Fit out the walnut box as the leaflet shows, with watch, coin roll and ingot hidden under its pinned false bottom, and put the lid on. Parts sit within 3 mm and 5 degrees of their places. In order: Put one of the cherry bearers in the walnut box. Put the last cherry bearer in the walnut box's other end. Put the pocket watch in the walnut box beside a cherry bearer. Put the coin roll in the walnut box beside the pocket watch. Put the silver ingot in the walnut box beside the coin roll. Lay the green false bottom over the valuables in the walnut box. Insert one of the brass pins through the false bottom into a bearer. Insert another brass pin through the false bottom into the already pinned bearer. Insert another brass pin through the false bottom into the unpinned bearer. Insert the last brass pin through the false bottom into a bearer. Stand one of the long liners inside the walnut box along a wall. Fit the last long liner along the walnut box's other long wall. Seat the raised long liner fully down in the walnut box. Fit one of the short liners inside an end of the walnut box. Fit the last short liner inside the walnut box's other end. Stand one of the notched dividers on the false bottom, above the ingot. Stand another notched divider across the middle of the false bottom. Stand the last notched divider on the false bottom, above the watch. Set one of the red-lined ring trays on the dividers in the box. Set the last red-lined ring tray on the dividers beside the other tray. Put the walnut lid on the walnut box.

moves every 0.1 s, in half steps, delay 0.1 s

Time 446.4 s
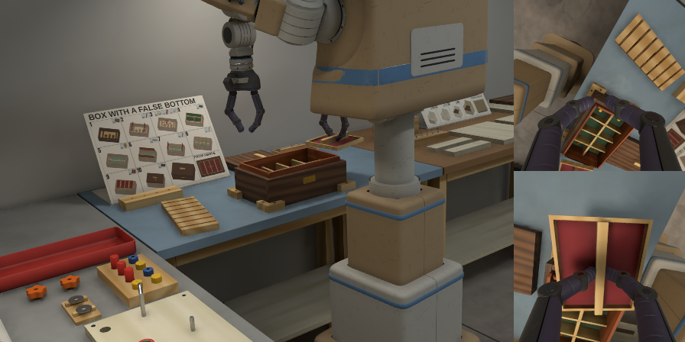C515 R552605709500600500578500437005t500490645i500511646e592507727 L491578628501600500406501534014t500515646i500485646e465482587

B502484575
B503482578
B503482579
B502482580
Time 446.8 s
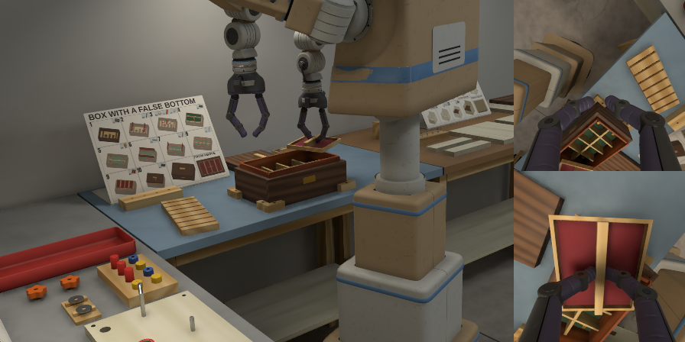C515 R535605705500600500590500457005t500490645i500511646e569507732 L495578612501600500401501512014t500515646i500485646e479482566

B502482580
B503482580
B503483578
B502483575
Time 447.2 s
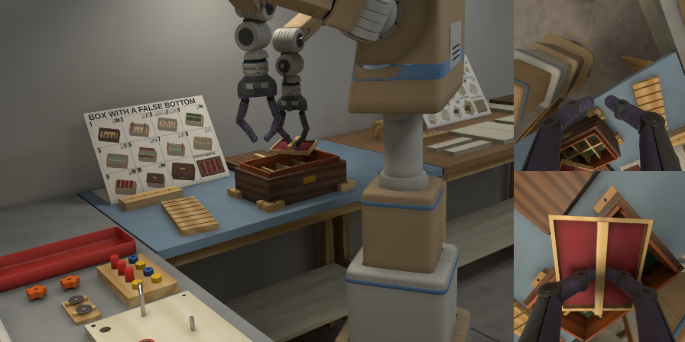C515 R519605697500600500598500480005t500490645i500511646e545507731 L503578597501600500401501487014t500515646i500485646e498482548

B502484569
B502486564
B502487559
B501488552
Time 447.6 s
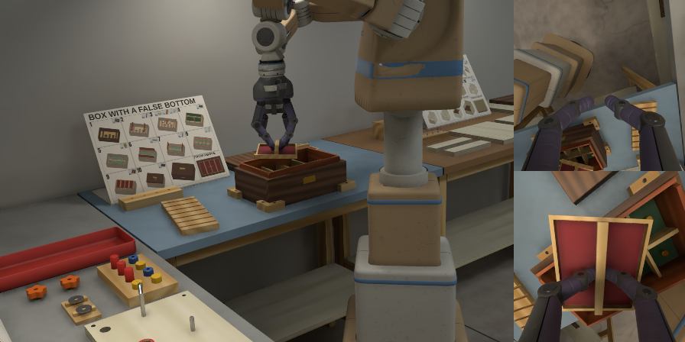C515 R507605687500600500600500500005t500490645i500511646e527507726 L512578586501600500406501467014t500515646i500485646e517482537

B501490545
B501492537
B501493529
B500495520
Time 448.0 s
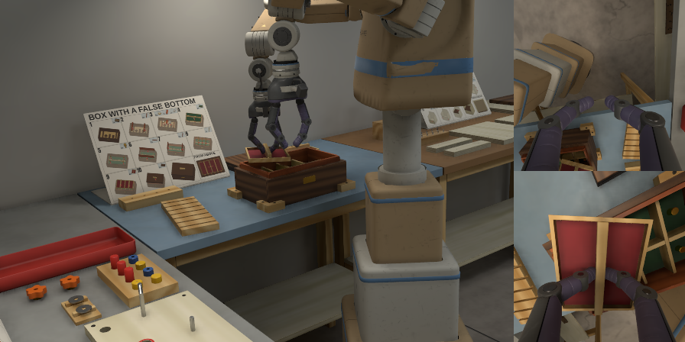C515 R501605679500600500599500513005t500490645i500511646e517507722 L519578580501600500411501455014t500515646i500485646e529482533

B500498510
Rt500526485i500459471
hold
hold
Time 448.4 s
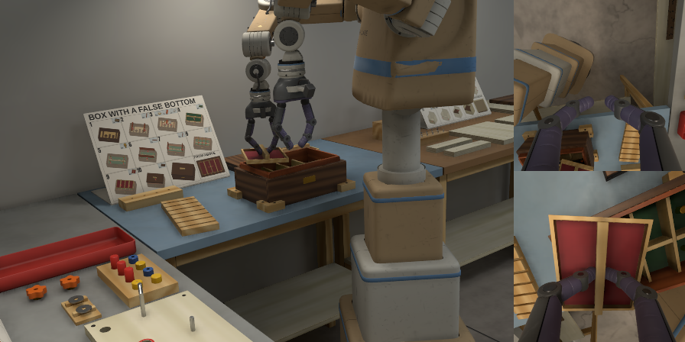C515 R500605678500600500599500516005t500490645i500511646e515507721 L520578579501600500412501453014t500515646i500485646e531482532

hold
R505496501500494500500
R512496500500484500500
R517494497500470500500
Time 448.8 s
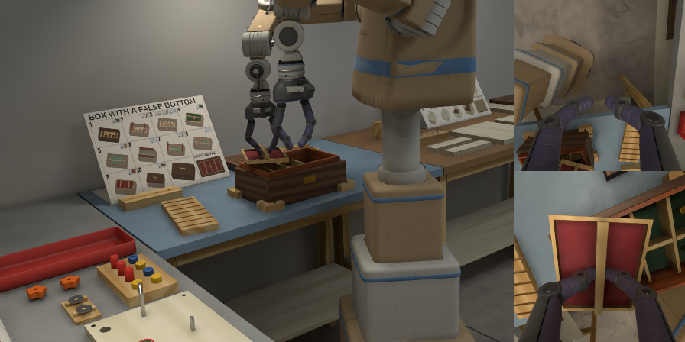C515 R501605678500600500598500519005t500490645i500511646e515507721 L520578579501600500412501453014t500515646i500485646e530482532

R521492497500460500500
R526494497500456500500
R526498497500456500500
R518508499500470500500
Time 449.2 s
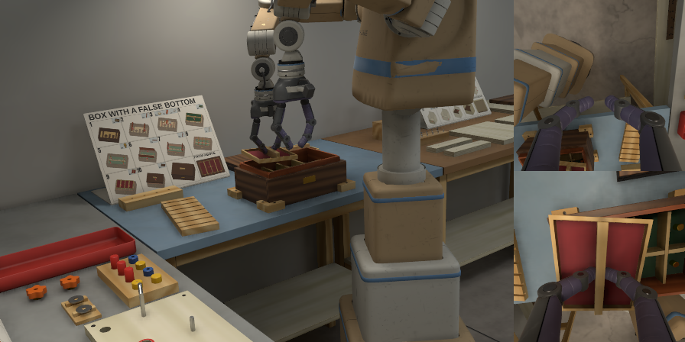C515 R505605677500600500588500547005t500490645i500511646e515505721 L520578579501600500412501453014t500515646i500485646e530482532

R509514500500488500500
R504510500
hold
hold
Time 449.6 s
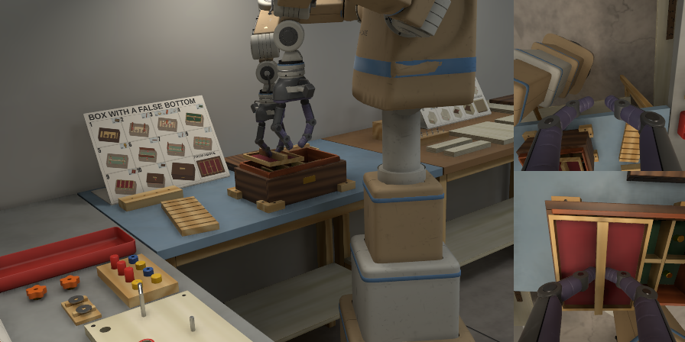C515 R506607677500600500583500556005t500490645i500511646e515507720 L520578579501600500412501453014t500515646i500485646e530482532

hold
R503502501500498496500
R501508502502498492500
R501514502
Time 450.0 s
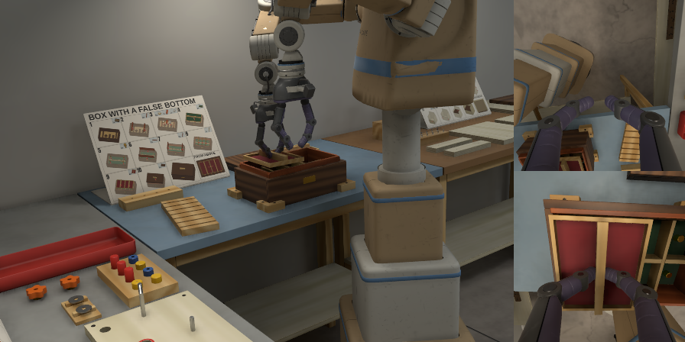C515 R506608677503600501583497556005t500490645i500511646e515508719 L520578579501600500412501453014t500515646i500485646e530482532

R503518501
R501524502
R500528500
R499524498
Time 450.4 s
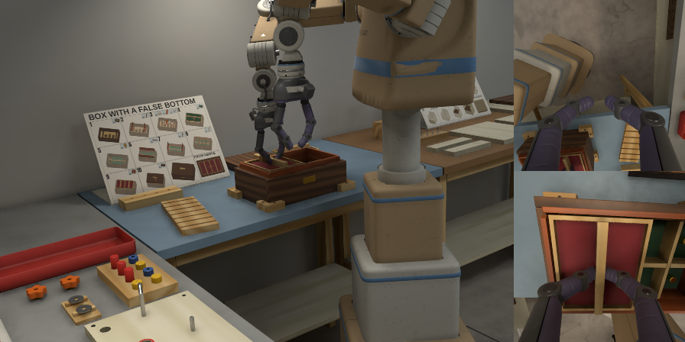C515 R506613677504600501583496556005t500490645i500511646e515511718 L520578579501600500412501453014t500515646i500485646e530482532

R502514499
R503504501
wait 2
Rt500514494i500477488
Rt500501500i500499500
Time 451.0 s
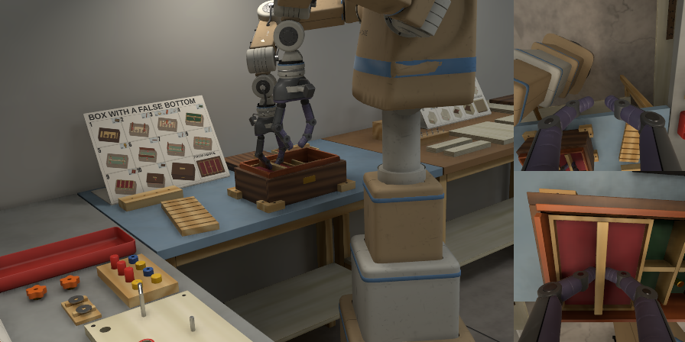C515 R506616676504600501583496556006t500489645i500512646e515514717 L520578579501600500412501453014t500515646i500485646e530482532

Rt500498500i500502500
Rt500496500i500503500
Rt500494500i500505500
Rt500494500i500505500
hold
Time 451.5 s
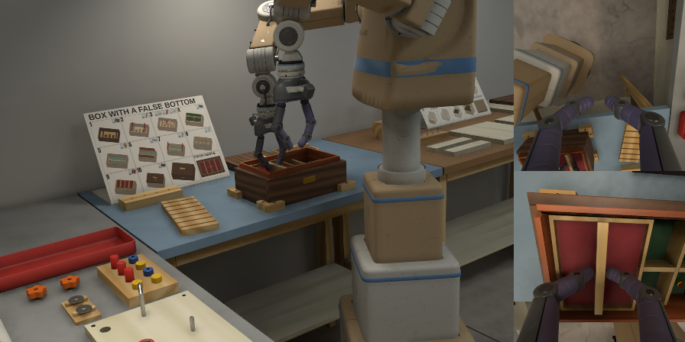C515 R506616676504600501583496556018t500483645i500517646e515514717 L520578579501600500412501453014t500515646i500485646e530482532

hold
R503492501t500499501
R504482502
R504466502
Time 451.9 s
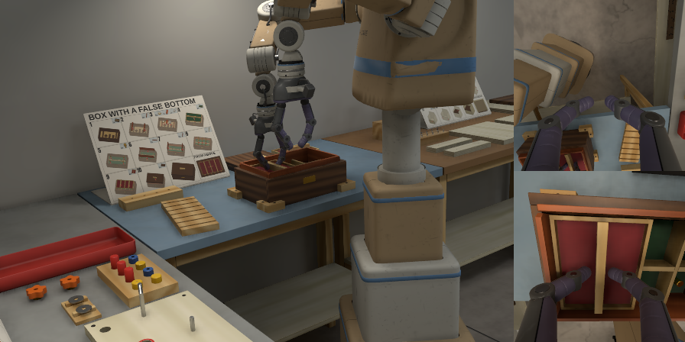C515 R506615676504600501583496556022t500480646i500519646e515512718 L520578579501600500412501453014t500515646i500485646e530482532

R501452502
R505448520502508499500
R512454558502520499500e512466553
R516472585500528500500e521476580
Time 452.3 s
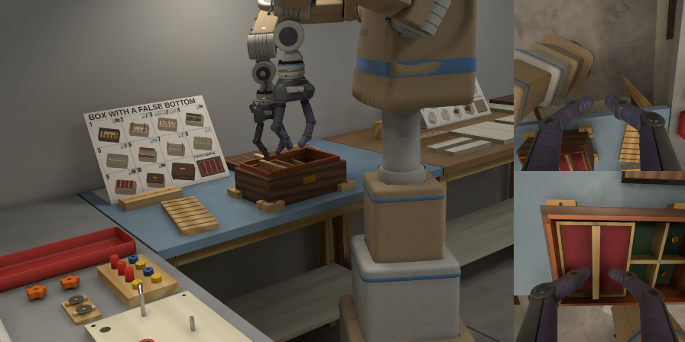C515 R507605682503600502586496550022t500480646i500519646e516505725 L520578578501600500412501453014t500515646i500485646e530482532

R518498600500534500500e528496590
R518514607501536502500
R520520611501538502500
R519518606502538499500
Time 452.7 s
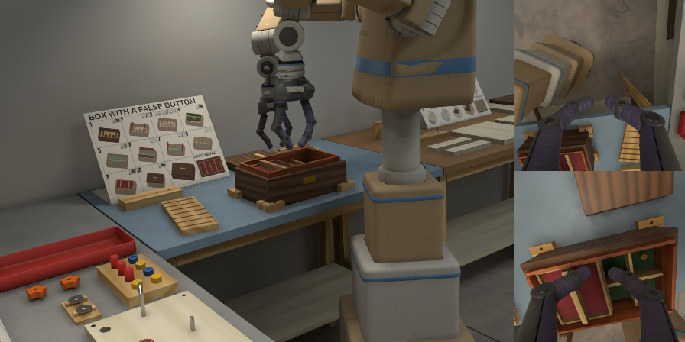C515 R510607705502600501597497525022t500480646i500519646e524506746 L520578579501600500412501453014t500515646i500485646e530482532

R519518606502538499500
R519518606501536502500e565524578
R520518608501536502500
R519518606501536502500
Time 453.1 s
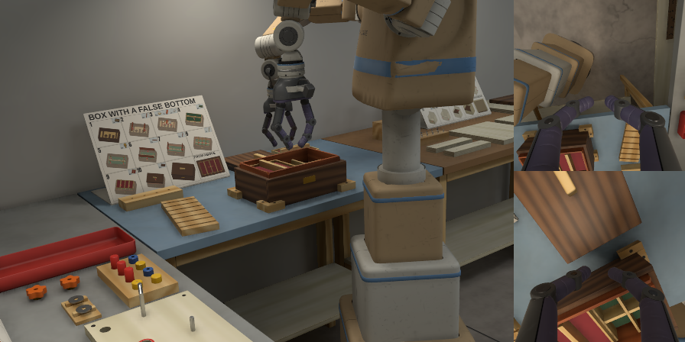C515 R514611725503600500600497500022t500480646i500519646e535509760 L520577579501600500412501453014t500515646i500485646e530482532

R518518605501536502500
R519516606503538501500e569518544
R518516605503538501500e561516534
R520516604501536502500e552508526
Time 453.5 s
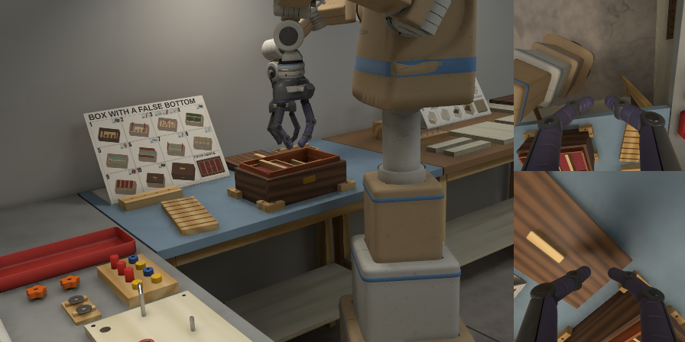C515 R518615749502600500596498472022t500480646i500519646e551512772 L520577579501600500412501453014t500515646i500485646e530482532

R519516602502536503500
R517516603502536503500
R517516603501536502500
R517516603503536501500
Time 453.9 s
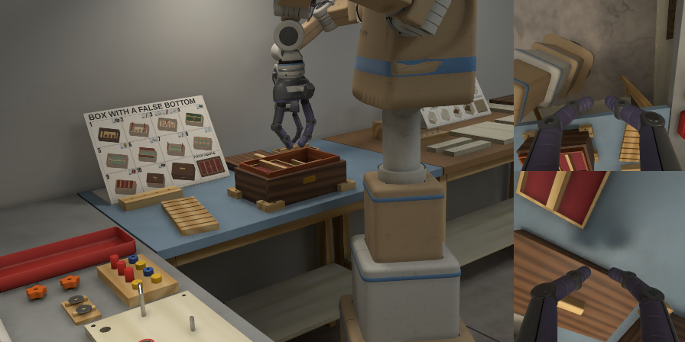C515 R522620773501600499584499446022t500480646i500519646e562514777 L520577579501600500412501453014t500515646i500485646e530482532

R519516602503536501500
R520516604501536502500
R518514600501536502500
R515510583503530501500
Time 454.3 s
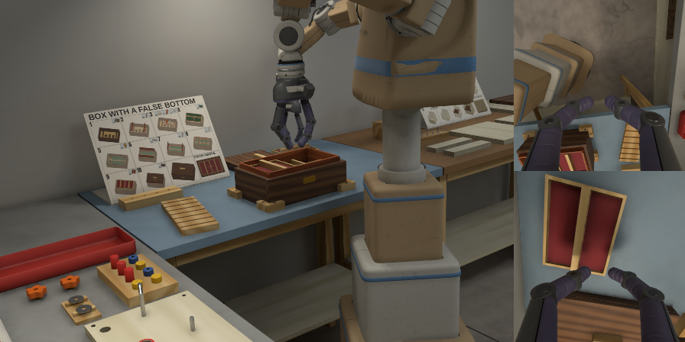C515 R526624799501600499564499423022t500480646i500519646e562519776 L520577579501600500412501453014t500515646i500485646e530482532

R511506560503522501500
R506502531504512502500
R504498511
hold
